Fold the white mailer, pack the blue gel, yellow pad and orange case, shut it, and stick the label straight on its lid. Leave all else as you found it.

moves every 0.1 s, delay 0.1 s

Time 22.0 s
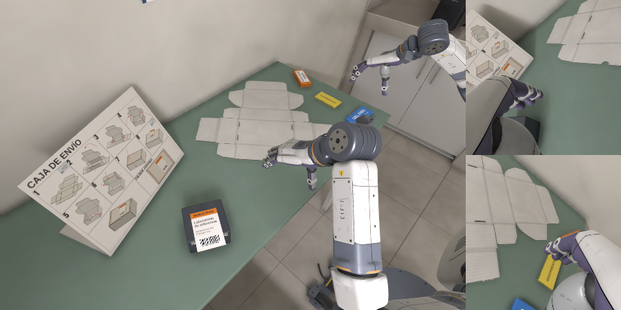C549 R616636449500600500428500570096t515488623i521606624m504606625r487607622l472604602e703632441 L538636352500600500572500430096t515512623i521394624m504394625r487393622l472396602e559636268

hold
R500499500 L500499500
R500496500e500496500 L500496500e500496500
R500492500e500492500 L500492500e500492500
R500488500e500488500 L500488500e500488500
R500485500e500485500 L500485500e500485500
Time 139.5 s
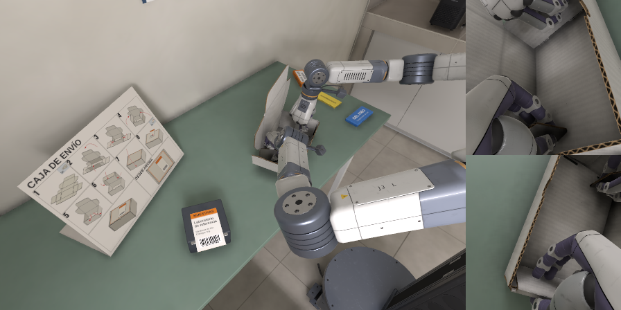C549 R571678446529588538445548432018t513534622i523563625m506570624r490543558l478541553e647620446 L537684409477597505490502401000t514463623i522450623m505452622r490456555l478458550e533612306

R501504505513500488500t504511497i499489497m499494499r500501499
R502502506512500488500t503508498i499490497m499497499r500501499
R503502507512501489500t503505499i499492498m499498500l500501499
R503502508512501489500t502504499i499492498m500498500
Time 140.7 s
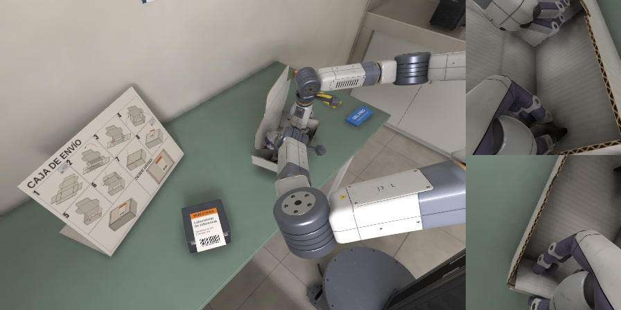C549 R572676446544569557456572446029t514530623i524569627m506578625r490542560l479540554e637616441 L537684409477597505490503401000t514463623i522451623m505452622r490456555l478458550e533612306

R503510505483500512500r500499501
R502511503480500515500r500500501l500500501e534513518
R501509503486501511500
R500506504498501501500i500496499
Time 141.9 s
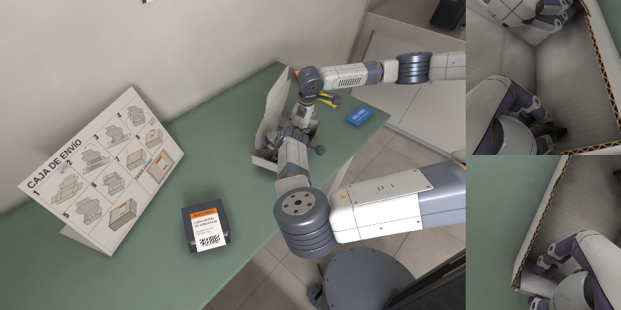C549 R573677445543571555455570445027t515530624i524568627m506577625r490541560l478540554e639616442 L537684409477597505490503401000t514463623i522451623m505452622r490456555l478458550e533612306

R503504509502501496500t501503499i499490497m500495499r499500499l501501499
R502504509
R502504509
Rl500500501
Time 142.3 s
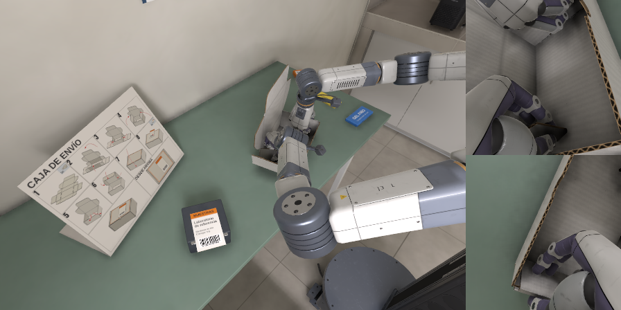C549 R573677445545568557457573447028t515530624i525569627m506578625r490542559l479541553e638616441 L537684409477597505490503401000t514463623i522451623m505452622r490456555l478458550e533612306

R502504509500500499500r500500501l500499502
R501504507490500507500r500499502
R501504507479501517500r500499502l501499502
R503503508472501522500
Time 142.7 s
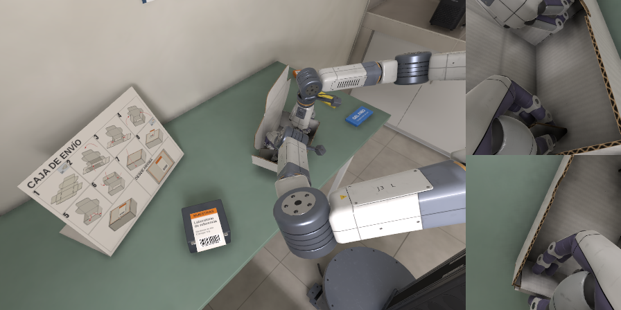C549 R573677445543571555455570444026t515531623i525568626m507577625r490542560l478540554e640616443 L537684409477597505490503401000t514463623i522451623m505452622r490456555l478458550e533612306

R503501510472500522500r500500501
R503501510473500522500
R502502510474500521500t500494501i499502500m500495501r500501503l500500503
R501503508482500515500
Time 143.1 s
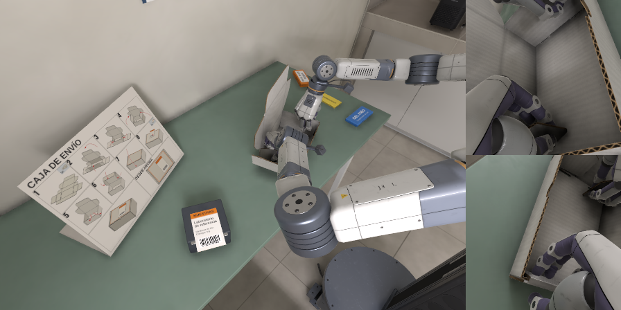C549 R574678446519595524440530426021t515532623i525565626m506572624r490541561l479540556e657623450 L537684409477597505490503401000t514463623i522451623m505452622r490456555l478458550e533612306

Ri499502499r500500502
Rm500496500r500499502l500500501
R495503502m500495499r500499502 L496504502500500499500
R496503502m499494499r500499502l501500501
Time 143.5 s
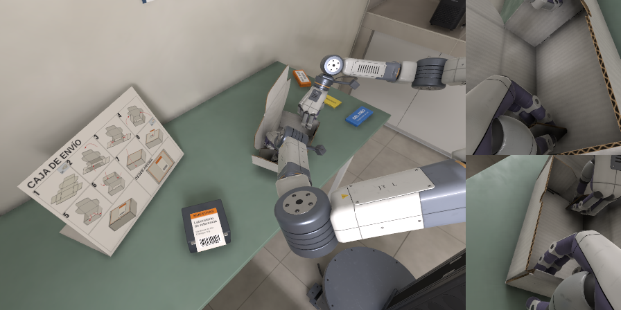C549 R575678447506599508438510422028t515526624i524568625m507571626r490541564l478540558e663627451 L537684409477597505490503401000t514463623i522451623m505452622r490456555l478458550e533612306

Ri500499501r500499503
Rm499495499r500499503
hold
hold
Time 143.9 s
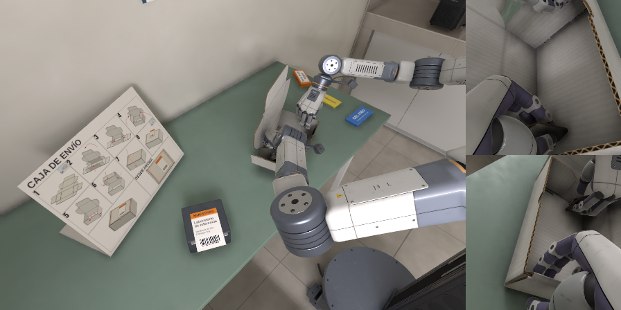C549 R574678447506599508438510422026t515526624i523568625m506568626r490540566l479540559e663627451 L536684410478597505490503401000t515463623i522450624m505452623r490456555l478458551e533612306

Rm500495498
R501505502496500503500 L498511498
R503507505489500509500 L498523493497499499500
R504511506485501512500r500500501 L498530490496499499500
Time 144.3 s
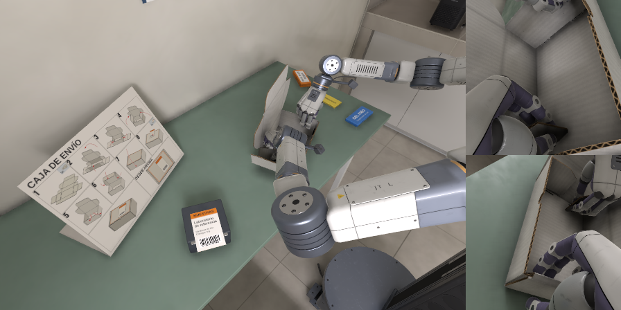C549 R574678447506599508438510422026t515526624i523567626m506568626r490540567l479540559e663627451 L536684410478597505490503401000t515463623i522450624m505452623r490456555l478458551e533612306

R503516506488501508500m501496498 L498530490
R501519505494501503500r501500499
R500519505
hold
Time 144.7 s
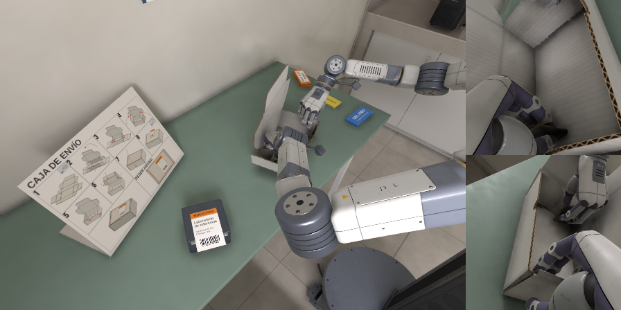C549 R574678446491599493438489422025t515526624i523567626m507567625r490540566l479540559e666630449 L536684409477597505490502401000t514463623i522452623m505452623r490456555l478458551e533612306

hold
R502517507505501492500m499498500r500499502
R503518508513501488500 L498529494
R503518509517501485500r499498502 L497524494
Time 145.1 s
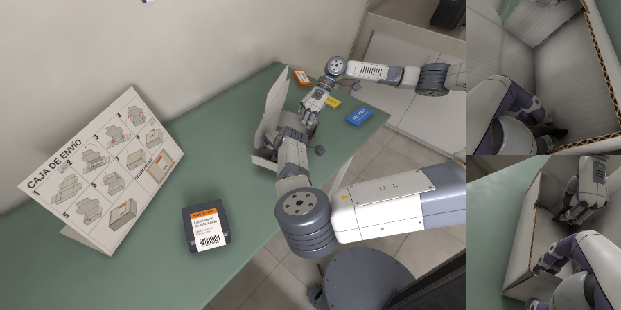C549 R574679446491600495438491422025t515526624i523567626m507566624r491541565l479540559e667630449 L536684408477597504490502401000t514463623i522452623m505452623r490456555l478458551e533612306

R503519509517501486500r499498503 L497519495
R503520509511501489500 L496513496
R504521509 L496508498
R505525509r500499505 L496505499
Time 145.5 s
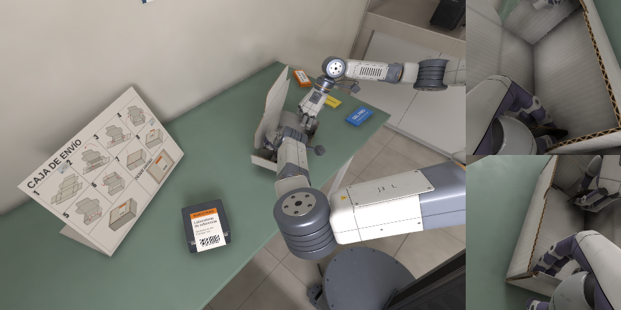C549 R574679447502598518438516423026t515526624i523567626m506568625r490539563l479540559e664627451 L536684408478597503490501401000t513463623i522452623m505452623r490456555l478458551e533611306

R505529510499502495500r500500507 L496503501
R506529510
Rm500499500r500501509 L496503502
Rr500502510
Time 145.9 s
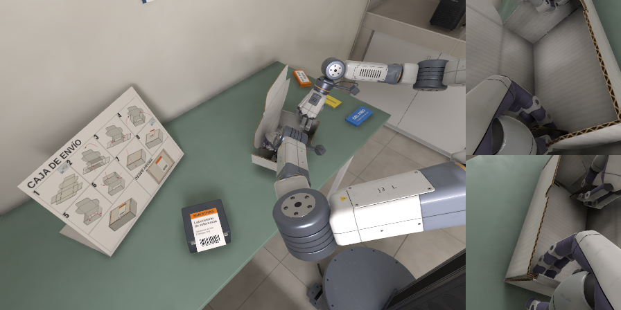C549 R574680447502598520438517423025t515526624i523567626m506565625r490538560l479540559e664628450 L536684407478598503490501401000t513463623i522452623m506451624r490456555l478458551e533611305

Rm500500501r500502511
Rr500502512
Rm499500500r499502513
Rm499500500r499503513
R506522509r499503513 L496508503
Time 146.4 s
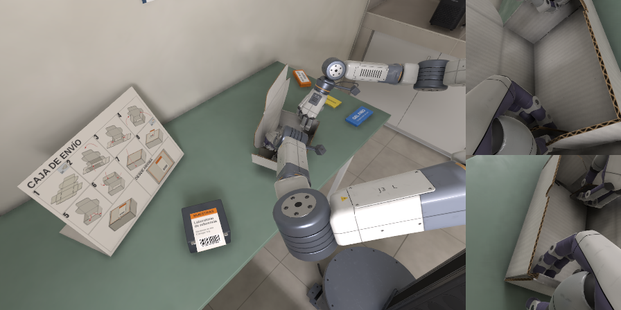C549 R574680447501598520438516423025t515526624i523567626m506566626r491538561l479540559e665628450 L536683407478598503490501401000t513463623i522452623m506451624r490456556l478458551e533611305

R506514509r499503514 L496512502
R505508509m500499499r499503513l500499500 L497516502
R504503508m501498499r500503511 L497519501
R498504500500502491500m501495498 L497523499
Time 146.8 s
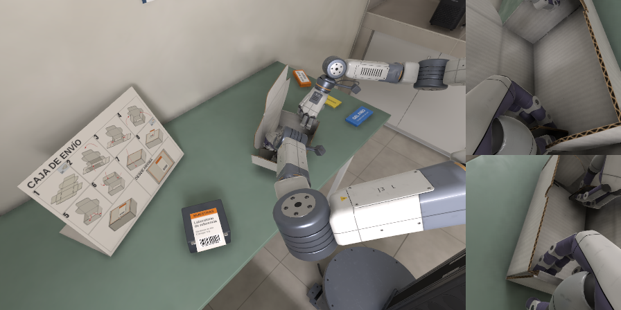C549 R575678448503598519438517423028t515526624i524567626m506571627r490539568l479539560e665627451 L536684407478597503490501401000t513463623i522452623m505451623r490456555l478458551e533612305

R490509488505502485500i500499499r500503507 L497528497
R486513484510502481500i500498499m500492497 L497530495
R490513489513501481500r499502505
R495508500514501484500m500501500r500500499
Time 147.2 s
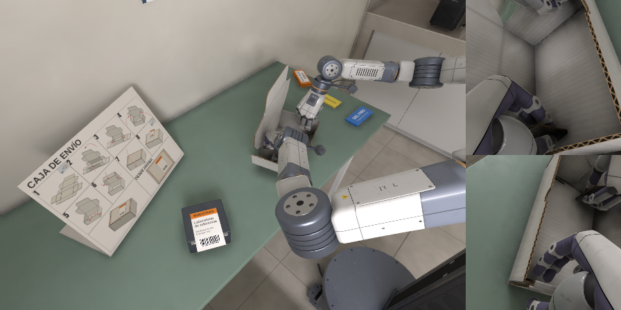C549 R574678446513596523439527425026t515526624i524567625m507567625r490540572l479539559e657625449 L537684409477597505490502400000t514464623i522452623m505452623r490456554l478458550e534612306

R497501504513500487500m500502501r500498494
R498499504512500488500m500502501r500499494
R498499503512500489500r500499496
R497499504512500490500i500501500
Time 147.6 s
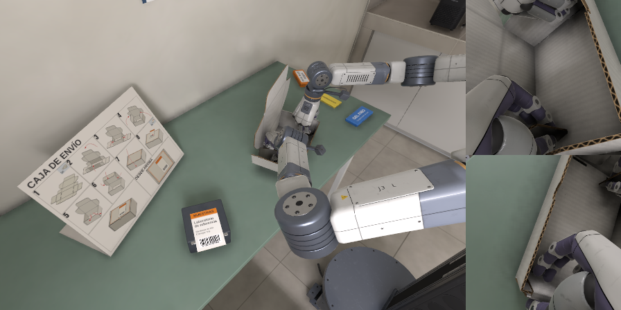C549 R575679445533585542447553434026t515526624i524567625m507568625r490541571l479539559e648621446 L537685409477597504490502401000t514464623i522452623m505452622r490456554l478458550e534612306

R498500504511500490500r500500498
R498501505510500491500r500500498
R498501505509500492500m499495499r500500498
R499502506507501494500m499492498r500500498
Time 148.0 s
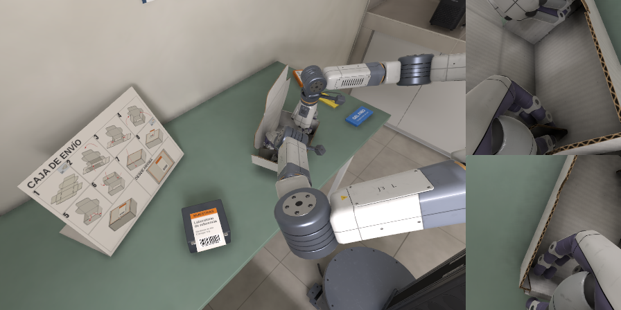C549 R575678446542573554454569443029t515526624i524568625m507573626r490541569l479539559e642618443 L537685409477597504490502401000t514464623i522452623m505452622r490456554l478458550e534612306

R499503506503501496500m499490498
Rm499488497
Rm500486497
Rm500485496
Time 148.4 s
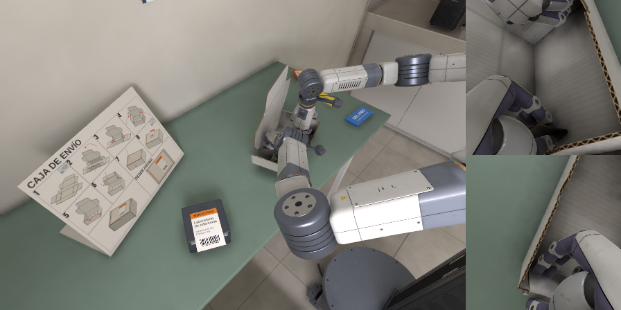C549 R575677445546568558458574447030t515526624i524568625m506575627r490541567l479539559e639617441 L537685409477597504490502401000t514464623i522452623m505452622r490456554l478458550e534612306

R499503508499500501500m500484496
R497503509489497508500m499482495e519502514
R495503511477494517500m499482494e532507521
R497502512471495522500m499484494e541511523
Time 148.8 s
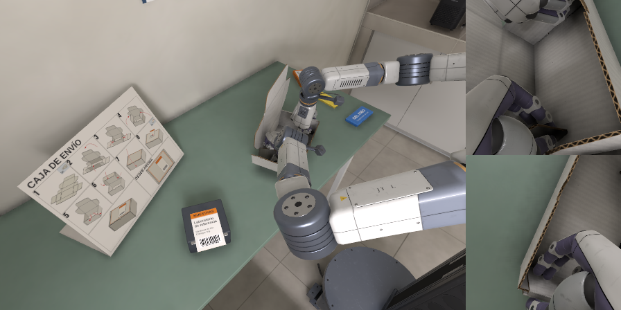C549 R574677446540575553455566440027t515526624i524568625m507569626r490541567l479539559e641618443 L537684409477597505490502401000t514464623i522452623m505452622r490456554l478458550e534613306

R500501513471498522500 L497529494497499497500
R502501512472500521500m499491497
R501502511472500520500m499492497
R501505511474500519500m499494498
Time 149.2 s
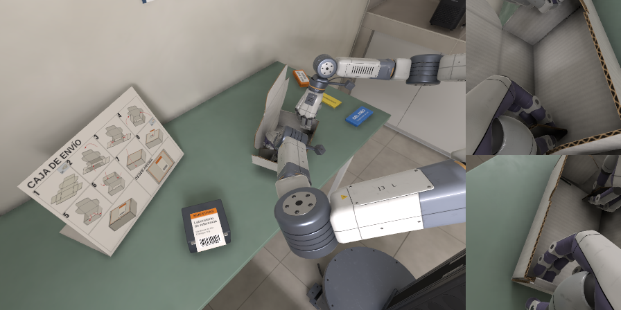C549 R574678447514597520444524421024t515526624i524568625m506563624r490541567l479539559e656623450 L537685409478597504490502400000t514464623i522452623m505452622r490457554l478458550e533612306

R500509510476501517500
R499513508484501512500m499495498r500499499
R499517507491501506500m499496498
R499517507m500498499
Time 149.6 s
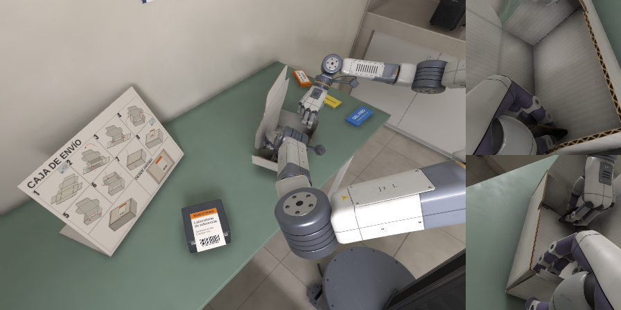C549 R574679447493600493443491418023t515526624i524568625m506562624r490541566l479539559e663628449 L537684408477597504490502400000t514464623i522452623m505452622r490456554l478458550e533612306

Rm500500499
Rm500501500
Rm500502500r501498501
Rm500502501
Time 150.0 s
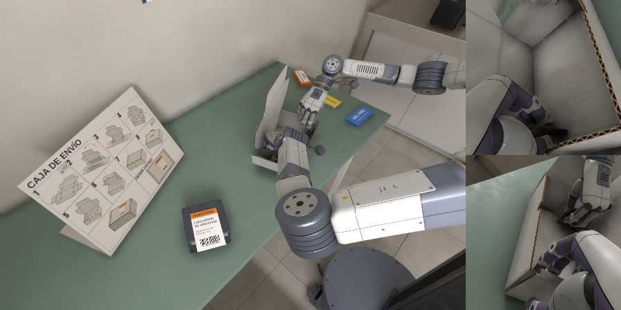C549 R574679447491599493444489418024t515526624i524568625m506563623r490541565l478539559e663629449 L537684408477597504490502401000t514464623i522452623m505452623r490456554l478458550e533612306

R500516508500501496500m501502501
R501516509504501494500m501502501r500498502
R501516509508502492500 L497528495
R501517509511502491500m500501501 L496523495
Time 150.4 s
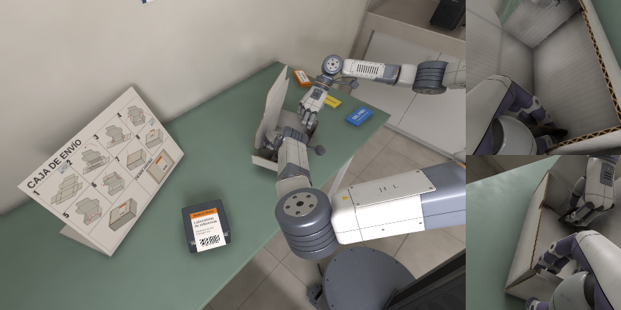C549 R574679447493600497444494417026t515526624i524568625m507566625r490540565l478539559e663629449 L537684408477597504490502401000t514464623i522452623m505452623r490456554l478458550e533612306

R501519509510502491500 L496517495
R501520509506502493500 L495512496
R502523509 L495507498
R503528510 L495504500
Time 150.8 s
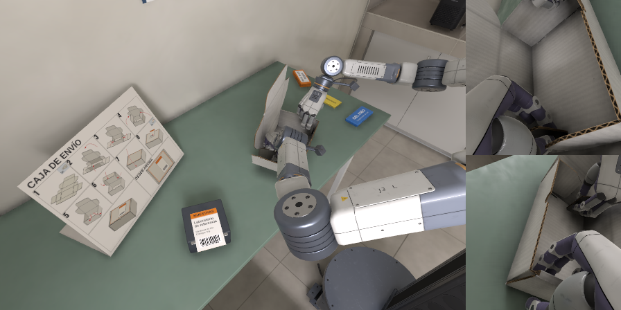C549 R574679448498599510444507418026t515526624i524568625m507568626r490539563l478539559e663628450 L536684407478598503490501401000t513464623i522452623m505451623r490456555l478458551e533612306

R503532510 L495503502
Rr501499505 L495503503
R505530510m500499499r501500507
Rm500500499r500500509
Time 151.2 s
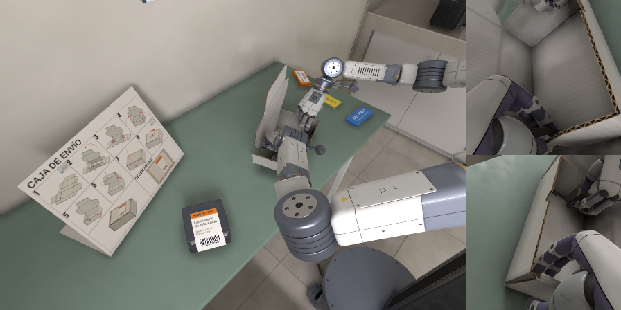C549 R573680448496599511443507418026t515526624i524568625m506567625r491539559l478539559e664628450 L537683406478598502490500400000t513464623i522452623m506451624r490456555l478458551e533611305

Rr499501510
Rr499501511
Rr500501512
Rr500501513 Li498511494
R506523510r500501513 L495509503e499499500
R505514510r499502513 L495513503
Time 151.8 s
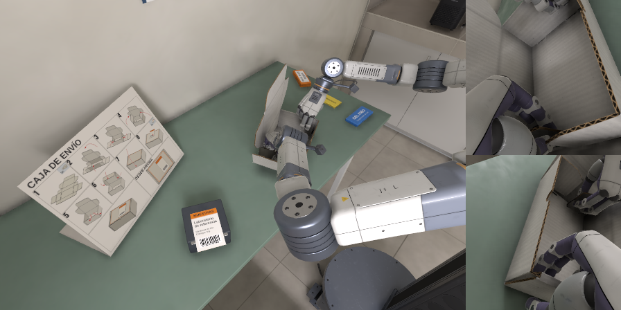C549 R573680448495599512443507418026t515526624i524568625m506568625r491539560l478539559e664628450 L537683407478598502490500400000t513464623i521452623m506451624r490456555l478458551e533611305

R505508509r499502513 L496517502
R503503507m500498500r499503512 L496520500
R497505498505502488500i500499500 L497524498
R490509486515502480500m499494499r499503507 L497528496
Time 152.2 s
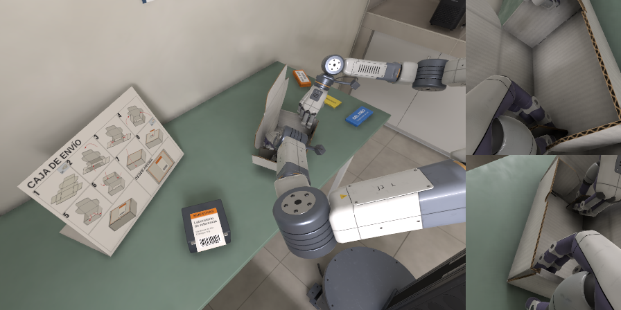C549 R574678449498599510443507418029t515526624i524569625m507572626r490540570l478539559e664628451 L537684408478598504490501400000t514464623i521452623m505452623r490456554l478458551e533611306

R488511483521501477500i500497500m499492498r500502504 L497530495
R492511491520501480500m500496499r500502503
R495504502516501485500m501500500r500499496
R497501504514500488500m500501500r500498492e481487496
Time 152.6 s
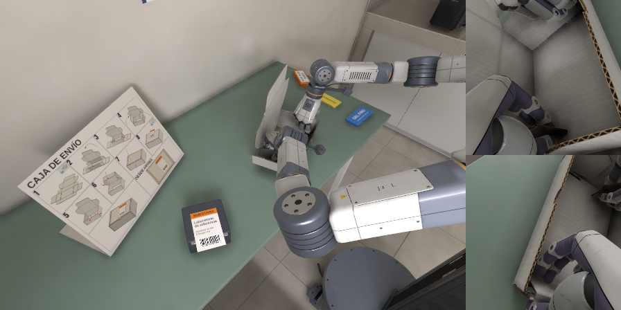C549 R574680445523591535447542426026t516525624i524567626m506566625r490542574l479539559e653623448 L537685409478597504490502401000t514464623i521452623m505452623r490457554l478458550e533612306

R498500504513500490500t499502500r500497495
R498500504513500490500r500499497
R498500504511500491500r500500498
R497500505511500491500m500496499
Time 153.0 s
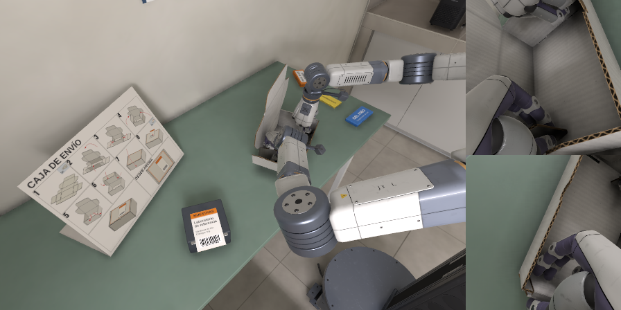C549 R574679446534579550454561435027t515527624i524567626m506571626r490540568l479539559e646619446 L537685409478597504490502400000t514464623i521452623m505452623r490457554l478458550e533612306

R498500505510500492500m500494499
R498501505509501492500t500499500m500492498
R499502505506501495500m500490497
Rm500488497
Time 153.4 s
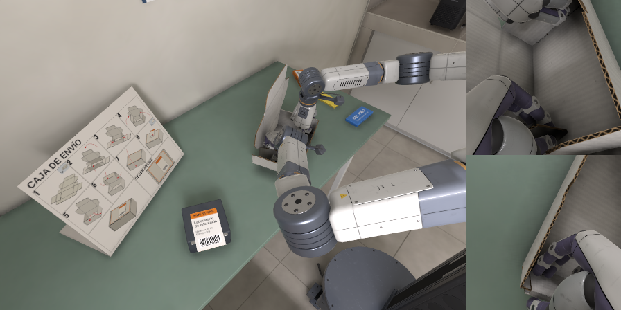C549 R575677447541569560460573444029t515526624i524567626m507575627r490540567l479539559e641617443 L537685409478597504490502401000t514464623i521452623m505452622r490457554l478458550e533612306

R500503506501500499500m500486496
Rm499485495
Rm499484495
Rt500504500i500494499m499492497
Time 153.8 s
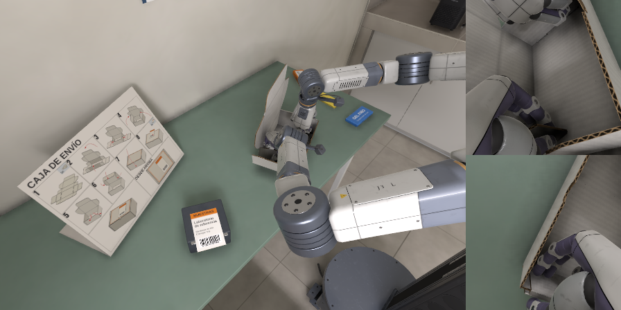C549 R575677447541568561461574445029t515526624i524567626m507574627r490540567l479539559e640616442 L537685409478597504490502401000t514464623i521452623m505452622r490457554l478458550e533612306

R499503507i500494500m499496499
Ri500499500m499497499
Rt501500500i499498499
Rt501506499i499494498m500493498r500501498l500501499
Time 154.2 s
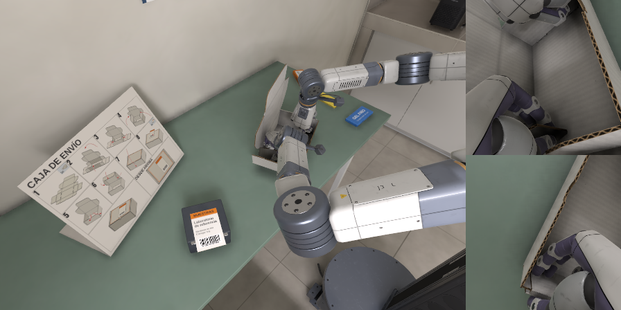C549 R575677447542568561461574445027t515529624i524567626m506576626r490540567l479539559e640616442 L537685409478597504490502401000t514464623i521452623m505452623r490457554l478458550e533612306

Rl500501498
R499504505499500499500r500500497
R500502504497498501500r500500498
R500501502493496504500l501500499
R500502501488495508500
R499503501483495510500t501503499m499496499r500500499
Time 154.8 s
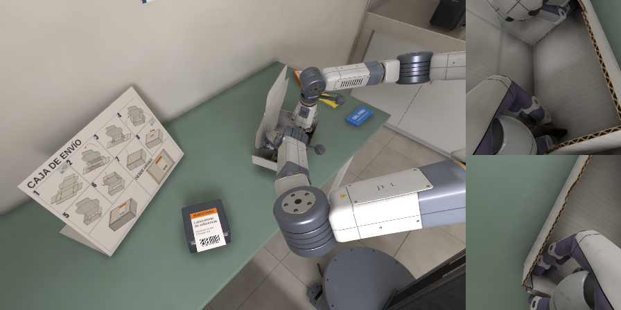C549 R575676447539571559461571441022t515532624i524566626m507573626r490540563l478540557e642617444 L537685409478597504490502401000t514464623i521452623m505452622r490457554l478458550e533612306

R498503502480495512500t502505499i499494499
R497503503477495513500t501506498m500497499l500500499
R497504504476495513500t501507498r500501499
R497504505476495513500t501508498i500496499m500496499r500501498
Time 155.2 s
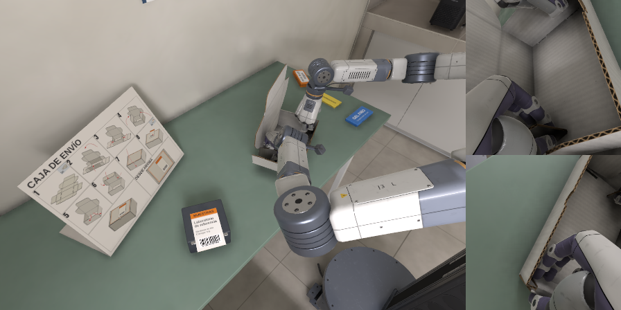C549 R575677446523588542456547424016t515534623i523561625m506568624r490540563l479540556e651620449 L537685409478597504490502400000t514464623i521452623m505452622r490457554l478458550e533612306

R496505506476496513500t501508498i500496499l500500499
R496505506477497512500t501509497i499496499m500497499
R496506505481498509500t500510497i499495499m500497500r500500499
R496506503487499506500t500511497i499495499m500497500l501501499
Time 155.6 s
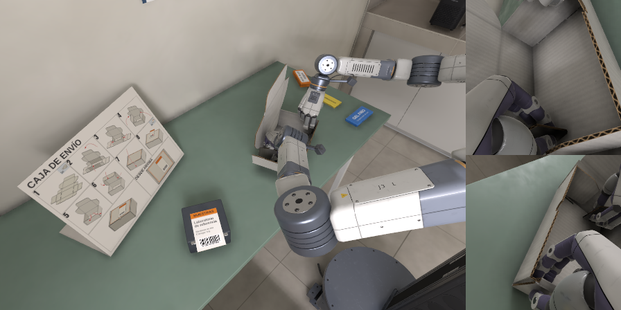C549 R575678447505599512455513411010t516536623i524559624m506564623r490541561l478540555e658624450 L537685409478597504490502400000t514464623i521452623m505452622r490457554l478458550e533612306

R496506501493500503500t500511496i499494498m500497499r500500499
Rt500513496i499493498m500497499
R495505500t500514495i499493498m500497499r500501499l500500499
R494505500t501514495i499492498r500501499
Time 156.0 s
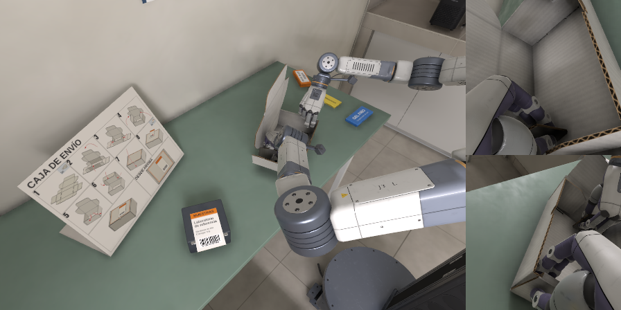C549 R575678447499600500455500410005t516538622i523558625m506560622r490541560l479541554e659626449 L537685409478597504490502400000t514464623i521452623m505452622r490457554l478458550e533612306

Rt501516494i499491497m500497499r500501499
Rt501517494m500496499r500500499l500500499
R495508500499499500500t501519493i498490497r500500499
R496511501497499501500t501519492i498490496m499496498r500500499
R496515501t501520492i497489496m499495498l500501499
R496518500t501521491r500501499
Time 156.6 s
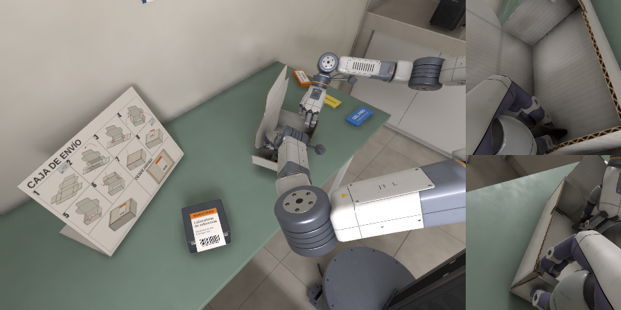C549 R575678447498600499456498410004t516539623i524557625m506559623r490542558l478541553e659626449 L537685409477597504490502400000t514464623i521452623m505452623r490457554l478458550e533612306

R496520500499500499500t502522491i497487495m500494498
R496521500t503523490i498486495r499501499
R496521500t503524489i498486494m500494497r499500499l500500499
R496523500
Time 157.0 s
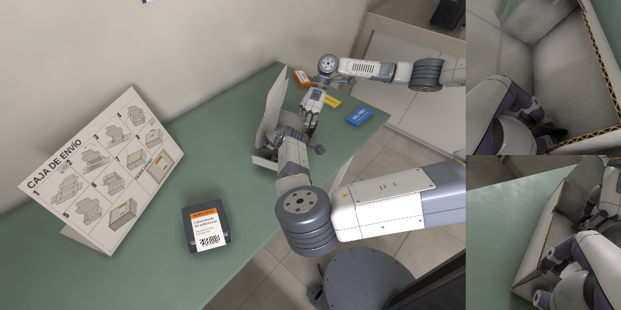C549 R575679447496600497456496410003t515539623i523556625m506558622r490543557l478542552e659627449 L537685409477597504490502400000t514464623i521452623m505452623r490456554l478458550e533612306

R496524500
hold
hold
R499523502t503524490i497489496m500496499
R500523502t502520492i498491496m500498500r500500499
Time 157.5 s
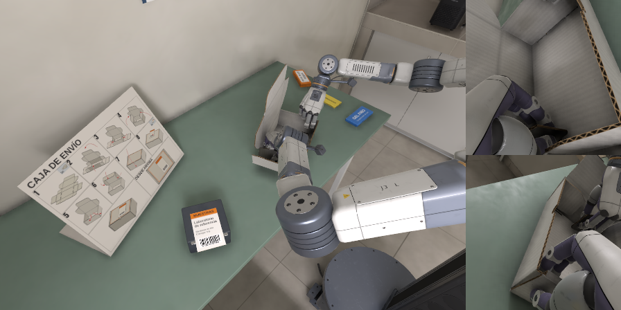C549 R575680447495600498456496410003t515538623i524555624m506557621r489543556l478542551e659627448 L537684409477597504490502401000t513464623i521452623m505452623r490456554l478458551e533612307

R500524503t502517494i498492497m500499501
R501525503t502515495i499493498m500500501
R501526504t501513495i499494498r500499500
R501527504t501513496m500501500
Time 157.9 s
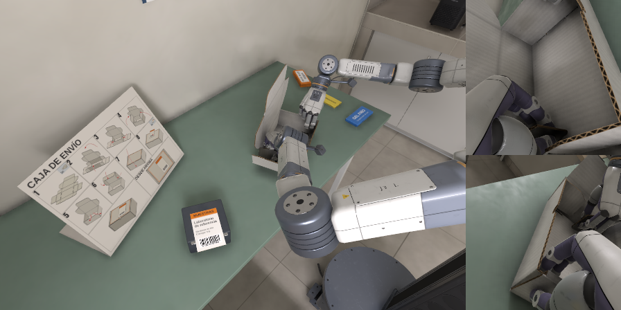C549 R575680447495600498457496410004t516537623i523556624m506558622r489544555l478542551e659627448 L537684408477597504490502401000t513464623i521452623m505452623r490456554l478458551e533612307

R501528504t501512496i499495498
hold
R502528504t501512497i499496499
Rm500501501
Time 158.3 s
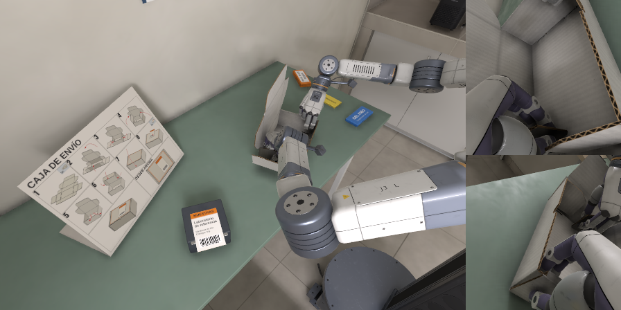C549 R574680447494600499457496410006t516536623i524555624m506559622r489543554l478542551e659627448 L537684408477597504490502401000t513464623i521452623m505452623r490456554l478458551e533612307

Rt500512497
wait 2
R502520505t500506498i500498499r500500501
R502513505t500501500i500501500e499498501
R502506506499502494500t500498500i500502500m500502500
R502499506501503494500t500496500i500504500m500505500
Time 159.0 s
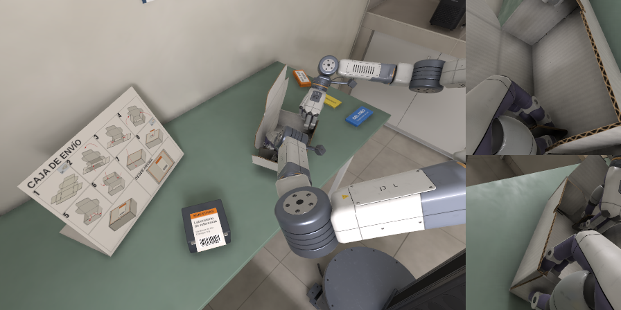C549 R575680447495600499457496410008t516534624i524556625m506560623r490543554l478542551e660627449 L537685409477597504490502401000t513464623i521452623m505452623r490456554l478458551e533612307

R502495506503505494500t500489500i501512500m500511501r500498502l500500501
R500492505504506495500t500478500i500525499m500523501r500498503l500500503
R498493503505509496500t500476500i499528499m500525501r500499505l501499504
R498496501505513496500m500515501r500499504l501498506
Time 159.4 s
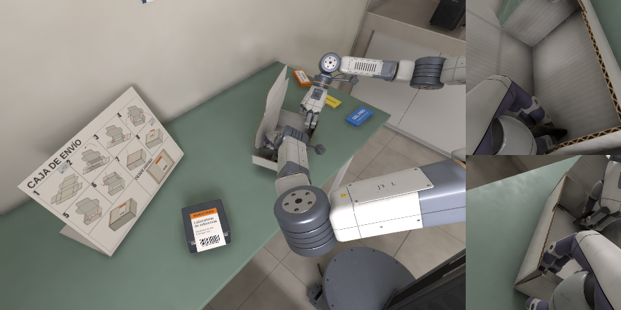C549 R576678448500600502453502412026t515527624i524566625m506568624r490542556l477541552e662626451 L537685409477597504490502401000t514464623i521452623m505452622r490457554l478458550e533612306

R499500499504518495500i500507500r500499506
R500501499504522496500i500499501l501499503
R500502499504524497500r500499504
R500503498503526499500r500500502l501500501
